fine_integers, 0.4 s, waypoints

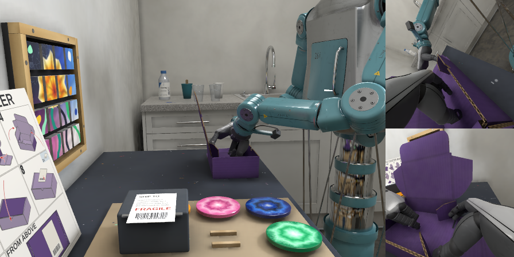R 413 -122 27, 9 74 -66, 99 -13 -1, 79, tips 14 0 124, 21 94 125, 4 95 125. L 424 0 18, 29 -5 -96, 16 99 0, 25, tips 14 -19 124, 15 -74 125, 6 -43 74. Base. Camera 690 958 322, -14 -97 -18, -99 15 -2
41311,-12155,2697,-18462,-16163,-8253,7942,1367,-24,12412,2056,9378,12516,442,9459,12530,42369,1,1772,2240,28392,-397,2454,1443,-1903,12426,1535,-7372,12528,620,-4341,7413,0,0,0

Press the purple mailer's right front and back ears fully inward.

41839,-9055,2242,-18463,-16129,-8233,7989,1567,-24,12412,2109,9441,12512,377,9433,12513,42457,114,416,2263,28529,-287,2442,1654,-2276,12377,1440,-8094,12550,618,-4343,7425,7,6,4
